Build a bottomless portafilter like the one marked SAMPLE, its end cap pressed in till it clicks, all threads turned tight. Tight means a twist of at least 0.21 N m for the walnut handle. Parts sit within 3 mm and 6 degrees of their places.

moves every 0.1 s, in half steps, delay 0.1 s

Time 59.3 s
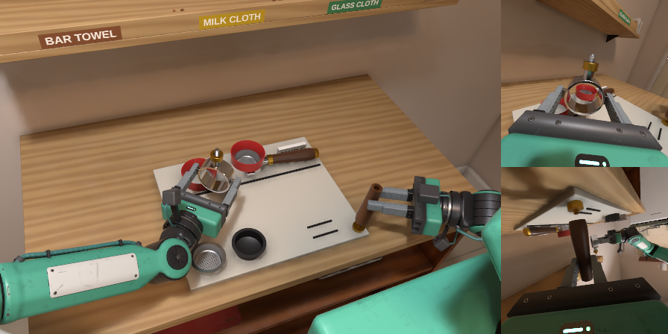C547 R570662380405517525475500403025e709633339 L495660392535500594594500465081e410617290

hold
R498498496
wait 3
R501500496
R501502496
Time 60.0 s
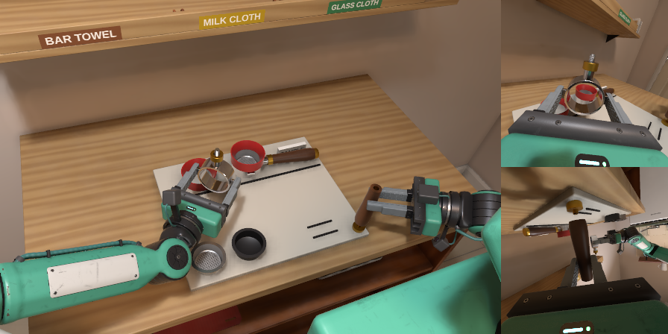C547 R570663380405517525475500403025e709634339 L495660392535500594594500465081e410617290

R500506497501500499500
R500508497
R500508497503502500500
R501510496
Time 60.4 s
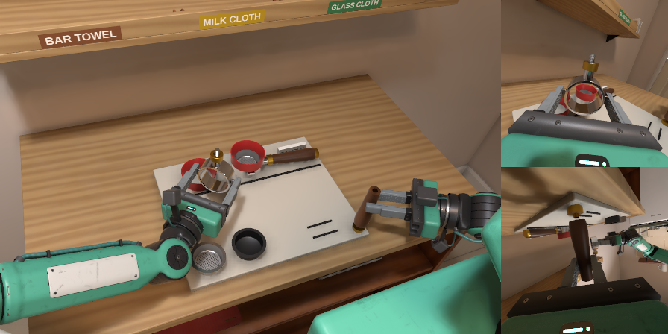C547 R570665380405517526474501403025e709636338 L495661392535500593594500465081e410617290

R501510496
R500508497
R500510497
R501510499
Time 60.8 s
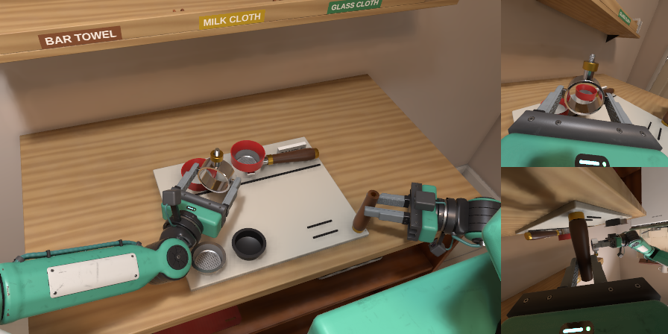C547 R570667380405516526474502403025e709638337 L495660392535500594594500465081e410617290

R501514499
R501518499
R501522499498500496500
R501526499
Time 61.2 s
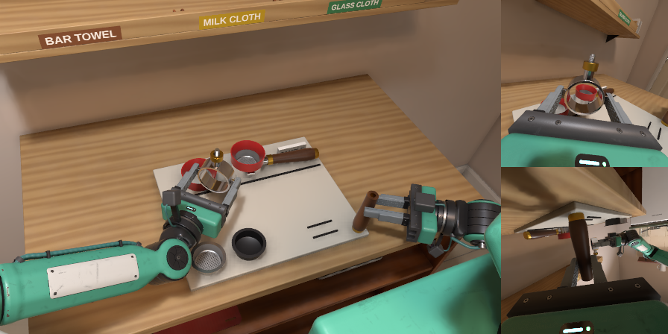C547 R570667380404514526474503403025e708639337 L495660391535499594594500465081e410617290

R503530500
R503530500
hold
R504526498
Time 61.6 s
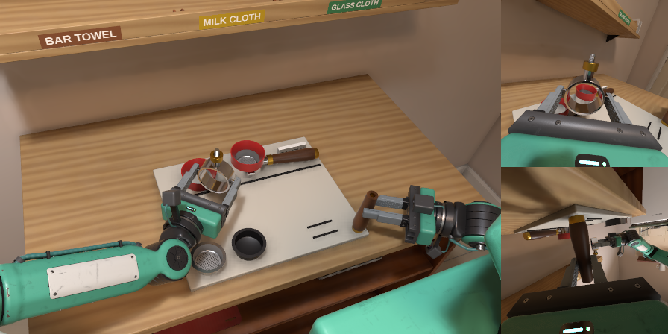C547 R569668380404513526474503403025e708640337 L495660391535500594594500465081e410617290

hold
hold
R504514498
R501500499493500493500
